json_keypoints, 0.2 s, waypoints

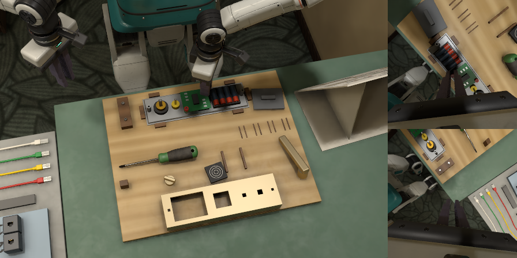R 299 -293 959, 0 0 -100, 71 -70 0, 14. L 327 56 845, 0 0 -100, 87 -50 0, 11. Base. Camera 957 -140 1904, -43 12 -89, 21 98 3
{"right": {"points": [299.3, -293.1, 1078.5, 286.8, -281.3, 958.5, 311.2, -305.6, 958.5]}, "left": {"points": [326.4, 55.8, 965.1, 340.2, 48.5, 845.1, 313.5, 63.8, 845.1]}, "base": [0.0, 0.0, 0.000]}

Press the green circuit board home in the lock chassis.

{"right": {"points": [298.9, -293.1, 1077.9, 286.3, -281.3, 957.9, 310.7, -305.5, 957.9]}, "left": {"points": [326.3, 55.8, 965.1, 346.7, 44.8, 845.2, 307.0, 67.5, 845.1]}}
